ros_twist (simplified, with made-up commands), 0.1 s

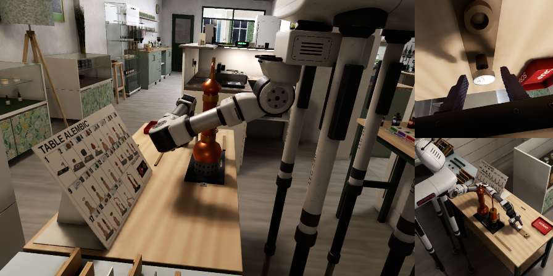R 563 -501 50, 11 -57 -82, 98 18 0, 56. Base. Camera 387 799 511, 4 -94 -35, -100 -7 6

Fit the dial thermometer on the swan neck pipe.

twist: {linear: {x: 0.000, y: 0.000, z: 0.000}, angular: {x: 0.00, y: 0.00, z: 0.00}}
gripper: {position: 0.031}
cmd_vel: {linear: {x: 0.000, y: 0.000}, angular: {z: 0.00}}
